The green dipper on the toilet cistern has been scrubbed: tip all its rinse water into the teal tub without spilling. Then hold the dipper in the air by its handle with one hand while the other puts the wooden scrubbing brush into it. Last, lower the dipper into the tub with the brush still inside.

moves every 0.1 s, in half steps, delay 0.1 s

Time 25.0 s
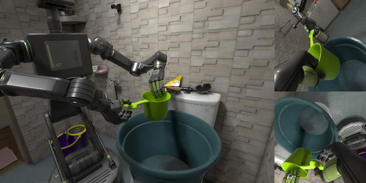C520 R491558378555510583489599495022t516532622i521567625m504569625r488571622l472573609e390514349 L524565426515596476551513585000t516461624i522446626m503449625r488445620l473448609e497547518

R512500521t499492502
R504500512
R499498504
hold
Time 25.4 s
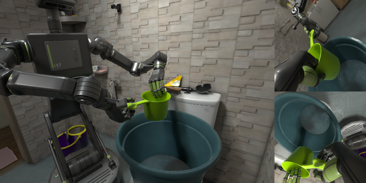C520 R493559382555510583489599495031t515524624i521570626m504570625r488571622l472573609e393515351 L524565426515596476551513585000t516461624i522446626m503449625r488445620l473448609e497547518

hold
hold
hold
hold
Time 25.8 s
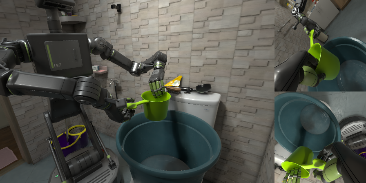C520 R493559382555510583489599495031t515524624i521570626m504570625r488571622l472573609e393515351 L524565426515596476551513585000t516461624i522446626m503449625r488445620l473448609e497547518

hold
Rt500506500i500494500m500495500r500495500l500495500 Lt503473488l499504499
hold
Ri500494500r500495500l500495500
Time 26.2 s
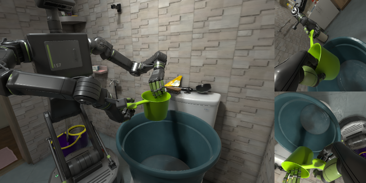C520 R493559382555510583489599495026t515526625i521567626m504568625r488568622l472570609e393515351 L524565426515596476551513585000t516462624i522446626m503449625r488445620l473448609e497547518

Rt500505500i500494500m500495500r500495500l500495500 Lt503473488m501507496
Rt500504500i500494500r500495500l500495500
Rt500504500i500494500m500495500r500494500l500495500
Rt500505500i500494500m500495500r500494500l500495500
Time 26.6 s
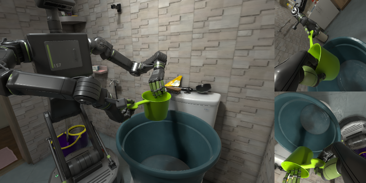C520 R493559382555510583489599495014t515532625i521560626m504562625r488562622l472564609e393515351 L524565426515596476551513585000t516462624i522447626m504450624r488445620l473449609e497547518

Rt500505500i500494500m500495500r500494500l500495500
Rt500503500i500493500m500495500r500494500l501494500 Lm501504498l501504499
Rt500500499i500499499m500495500r500494500l501494500
Rt500500499m500495500l500494500
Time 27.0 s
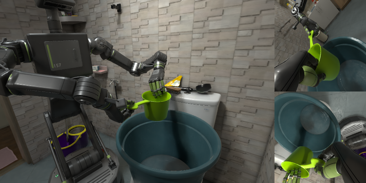C520 R493559382555510583489599495007t515534625i521555627m504556625r488555622l472557609e393515351 L524565426516596476551513585000t516462624i522447626m504451624r488445620l473450609e497547518

Rm500495500
Rt501516495i499489497m500498498r500495500l500495500
Rt503529489i499482494m500496496
Rt504537483i498479491m501493495
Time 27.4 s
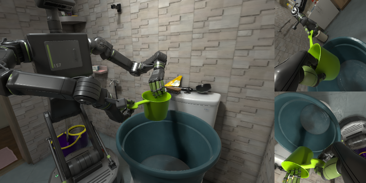C520 R493559382555510583489599495005t515534624i521554626m504554625r487550622l472551610e393515351 L524565426515596476551513585000t516462624i522447626m505450624r488445620l474450609e497547518

Rt504535484i497479491r500499499
Ri495478490
Rt503533484r501496498
Rr501495497
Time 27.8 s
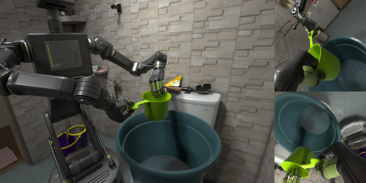C520 R493559382555510583489599495003t516536624i523554627m505554625r487548622l472550609e393515351 L524565426516596476551513585000t516462624i522447626m505451624r488445620l474450609e497547518

hold
hold
Lt501485495i499512495m500501499l500502499
L498498499501500498500t499500500i500501500m500501500l500499500
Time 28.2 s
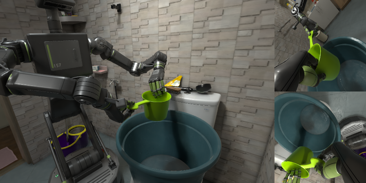C520 R493559382556510582489599495003t516536624i522554627m505554625r487547621l472550609e393515351 L524565426516596476551513585000t516463624i522447626m505451624r488445620l474450609e497547518

Ri497476489r501497499 Lt500502500i500498500m500498500r500498500l499498500
Lt500504500i500495500m500496500r500495500l500497500
Lt500509499i500489499m500489500r500488501l499488500
Lt499523499i499481499m500480501r500482502l499478501
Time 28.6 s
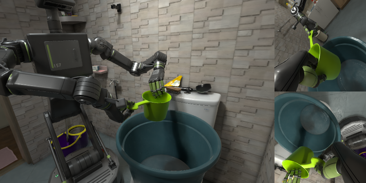C520 R493559382556510582489599495003t516536624i520555627m505554625r488547621l472550609e393515351 L524565426516596477551512585006t516466625i522443626m505448624r488442620l474447609e497547518

Lt499526499i499480500m500477501r500479502l498476501
Lt499516500i499483500r500487501l500484501
Lt499505500m499487500r500491500l500487499
hold
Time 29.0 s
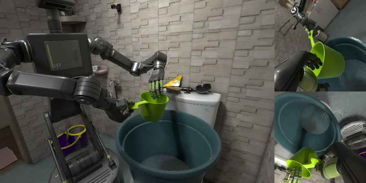C520 R493559382555510583489599495003t516536624i520555627m505553624r488546621l472550609e393515351 L524565426516596477551512585053t515490624i521421626m505424625r488421622l472422610e497547518

Ri499475488r500499500
hold
hold
hold
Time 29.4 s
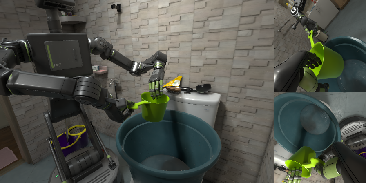C520 R493559382555510583489599495003t516536625i521554627m505553624r487547622l472550609e393515351 L524566426516596477551512585056t514489624i521418626m504418625r488418622l473416609e497547518

L496488501
L496470499
Rt502533484m500494497r500500499 L496454499500498500500
L496444499499496502500
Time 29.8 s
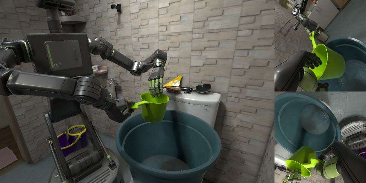C520 R493559382555510583489599495003t516536625i521554627m505553624r487547622l472550609e393515351 L524562426516596477551512585056t515489624i521418626m504418625r488418622l473416609e498546517

L501448511499484504500
Ri498475488r501497499 L508462526499468508500
L515476539499456510500
L517482544498452512500
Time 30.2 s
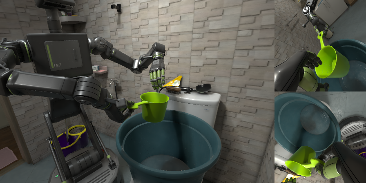C520 R493559382555510583489599495003t515536624i521554626m505554624r487547621l472550609e393515351 L526553430516597479534515593056t515489624i521418626m504418625r488418622l473416609e499542520

L517484544498450512500
L517486544501448511500
Rr500498499 L517486544501450511500
L517486544500450513500
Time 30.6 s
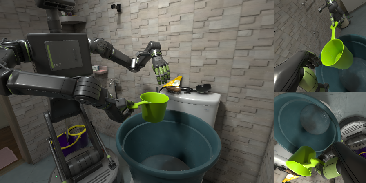C520 R493559382555510583489599495003t515536624i521554626m505554624r487547622l472550609e393515351 L531549441514598484490517598056t515489624i521418626m504418625r488418622l473416609e493542531

L517486544500450513500
Ri498475487r501499500 L517486544500450513500
L517486544498450512500
L519488544498450512500
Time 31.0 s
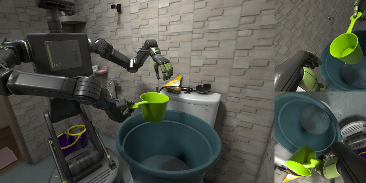C520 R493559382555510583489599495003t515536625i521554626m505554624r487548622l472550609e393515351 L534547450510599487457516589056t515489624i521418626m504418625r488418622l473416609e490543533

L519490544499450510500
L519494546497448510500
Rm500494498r500498499 L517498545495448509500
L517502545494450506500
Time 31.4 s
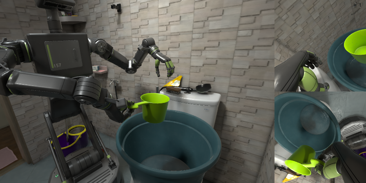C520 R493559382555510583489599495003t515535625i521554626m505554624r488548622l472550609e393515351 L539546460506599488425513565056t515489624i521418626m504418625r488418622l473416609e487545535

L517504545492450504500
L516508547491450503500
L516512547489450503500
L516514547489450501500
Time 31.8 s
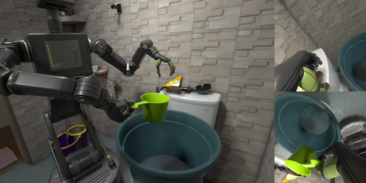C520 R493559382555510583489599495003t515535625i521554626m505554625r487548622l472550609e393515351 L543548470508598483406513530056t515489624i521418626m504418625r488418622l473416609e482550535

L517516545489450501500
L517516545489450501500
L517516545489450501500
L516516547487448500500
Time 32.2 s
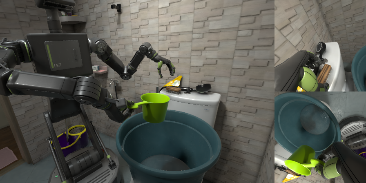C520 R493559382555510583489599495003t515535625i521554626m505554625r487548622l472550609e393515351 L548552480515596478401513492056t515489624i521418626m504418625r488418622l473416609e476556533

L516514547487448500500
L515514545489450501500
L513514542489452501500
Rt504533485i498474487m500495498 L515514539489456501500e502508488
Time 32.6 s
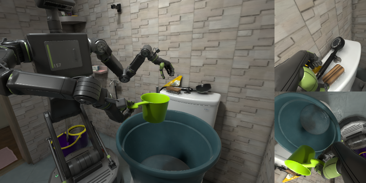C520 R493559382555510583489599495003t515535625i521554626m505554625r487548622l472550609e393515351 L552556490523594476412510453056t515489624i521418626m504418625r488418622l473416609e473561529

L513510532492464499500
L507506523496474501500
R496496499 L501502515497484501500
hold
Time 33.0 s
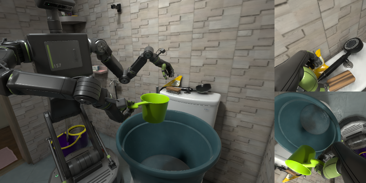C520 R493559382555510583489599495004t515535625i521554626m504554625r487548622l472550609e393515351 L555558496528593477426506433056t515489624i521418626m504418625r488418622l473416609e474562526

hold
hold
hold
hold
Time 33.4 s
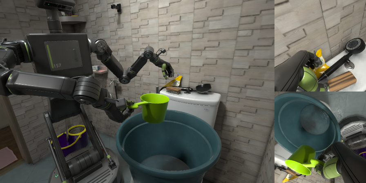C520 R493559381555510583489599495004t515535625i521554626m504554625r487548622l472550609e393515351 L555558496528593477427505432056t515489624i521418626m504418625r488418622l473416609e474562526

hold
L498496499
hold
hold
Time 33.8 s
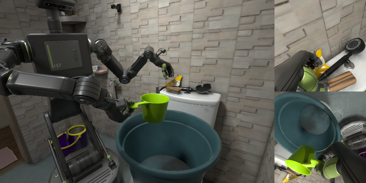C520 R493559381555510583489599495004t515535625i521554626m504554625r487548622l472550609e393515351 L555558496528593477427506432056t515489624i521418626m504418625r488418622l473416609e474562526

hold
L499506485504500501500
L500514466509498505500
L504520455512498508500
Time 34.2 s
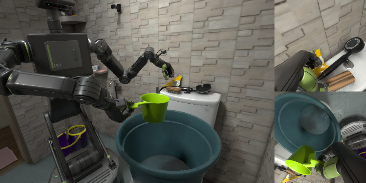C520 R493559382555510583489599495004t515535625i521554626m504554625r487548622l472550609e393515351 L555560494527594479427506432056t515489624i521418626m504418625r488418622l473416609e475562526

L506526449514500509500
L503530459511500506500
L500532475507500504500
L497532489
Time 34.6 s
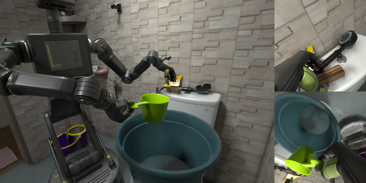C520 R493559381555510583489599495004t515535625i521554626m504554625r487548622l472550609e393515351 L557566485522597488427509432056t515489624i521418626m504418625r488418622l473416609e480561521

Ri498473486m500496498 L497528497
L497526501
L497526501
L497526501e487504506
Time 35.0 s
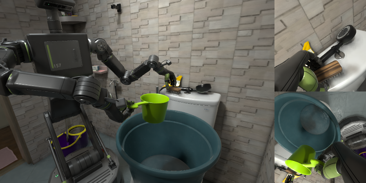C520 R493559381555510583489599495004t515535625i521553626m504554625r487548622l472550609e393515351 L557574484521597489427508432056t515489624i521418626m504418625r488418622l473416609e477563520

L498522499e490502505
L498512499e495502503
hold
hold
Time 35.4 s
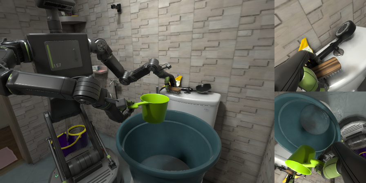C520 R493559381555510583489599495004t515535625i521553626m504554625r487548622l472550609e393515351 L557577484521597489427508432056t515489624i521418626m504418625r488418622l473416609e476564521

hold
hold
Lt500493500i500505500m500505500r500505500l500505500
hold
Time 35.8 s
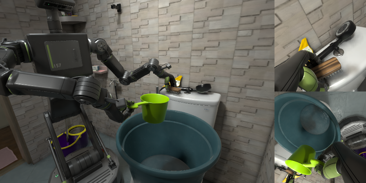C520 R493559381555510583489599495004t515535625i521553626m504554625r487548622l472550609e393515351 L557577484521597489427508432055t515489624i521418626m504418625r488418622l473416609e476564521

Li500505500m500505500r500505500l500505500
Lt500496500i500506500m500505500r500505500l500505500
Lt500496500i500506500m500505500r500505500l500505500
Rt505533484m500497499 Li500506500m500505500r500505500l500505500
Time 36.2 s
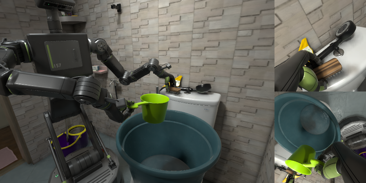C520 R493559381555510583489599495004t515535625i521553626m504554625r487548622l472550609e393515351 L557577484521597489427508432041t515482624i521425626m504425625r488425622l473423609e476564521

Lt500501500i500501500m500505500r500505500l500505500
Lt501494499i500504499m500501500r500506500l500505500
Lt502480496i500510498m500503499r500504500
Lt503467491i499516496m500505498r500504499
